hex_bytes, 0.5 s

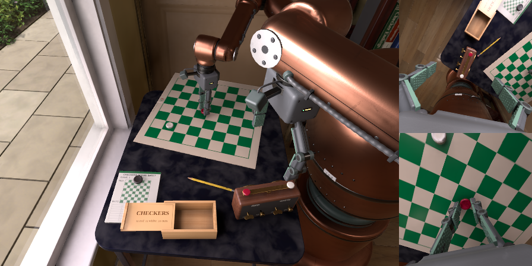R 28 694 802, 0 100 0, -41 0 91, 29. L 159 418 350, 0 100 0, -27 0 96, 138. Camera 729, 1 73 69, 100 -1 0

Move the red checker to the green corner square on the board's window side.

7F97FC74B800800800D80800800800800800800000
